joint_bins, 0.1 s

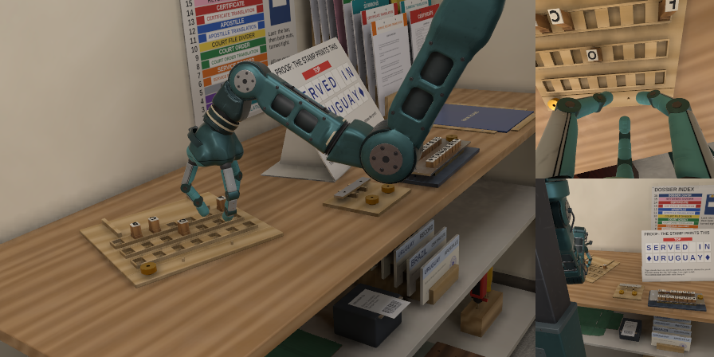R joints -15 20 103 13 -84 163, 518 145 77, 3 1 -100, -82 -58 -3, 41, tips 0 -29 153, 24 14 152, -25 14 152. Torso joints 644. Base. Camera -237 947 519, 59 -74 -34, -80 -60 -8

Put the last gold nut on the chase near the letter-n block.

118 136 114 125 133 130 71 128 128 128 128 128 128 128 128 128 128 128 128 128
